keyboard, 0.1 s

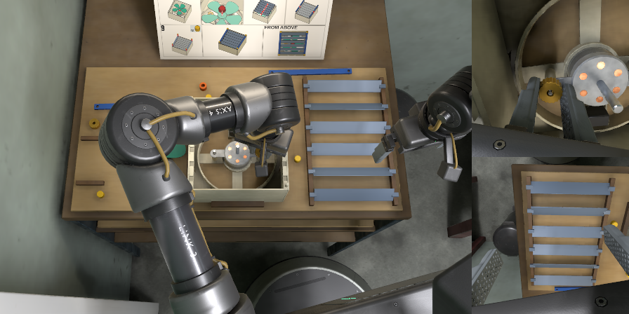R 328 789 278, 0 100 0, -97 0 -25, 110. L 69 973 336, 0 100 0, -94 0 33, 24. Base. Camera 1045, 1 95 31, 100 -1 0

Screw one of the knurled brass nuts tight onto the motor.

L> e11 x24
